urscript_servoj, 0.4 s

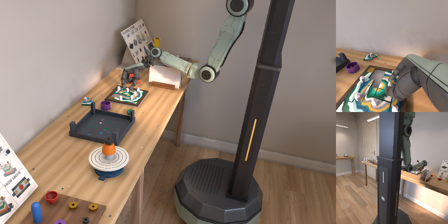R joints 9 9 93 37 -69 -1, 639 79 846, -1 58 -82, 100 2 -1, 12, tips 19 34 149, 20 78 150, 8 51 89, -13 48 80. Torso joints 670. Base. Camera -49 1693 1678, 22 -84 -49, -95 -30 8
servoj([0.1592, 0.1633, 1.6164, 0.6410, -1.2010, -0.0186])
rq_move(230)
set_thumb([0.019, 0.034, 0.149])
set_index([0.020, 0.078, 0.150])
set_middle([0.008, 0.051, 0.089])
set_ring([-0.013, 0.048, 0.080])
set_torso([0.670])
set_base([0.000, 0.000, 0.0000])

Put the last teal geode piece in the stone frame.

servoj([0.0734, 0.2224, 1.5790, 0.5808, -1.1360, 0.1219])
rq_move(229)
set_index([0.020, 0.079, 0.150])
set_middle([0.007, 0.052, 0.090])
set_ring([-0.013, 0.048, 0.079])
set_base([0.000, 0.000, -0.0001])
